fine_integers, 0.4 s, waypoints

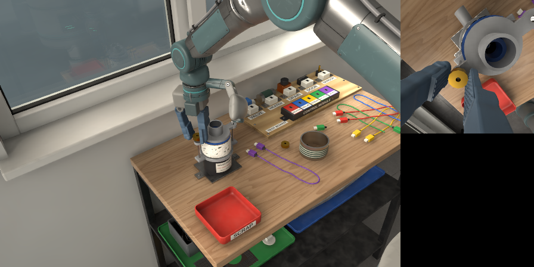R 704 30 149, -3 -1 -100, -84 -54 3, 25. Camera 25 460 783, 67 -42 -61, -58 -81 -8
70421,3039,14873,27438,-14900,-367,2479

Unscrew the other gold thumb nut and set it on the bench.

71180,2402,14935,30967,-3828,-72,3494
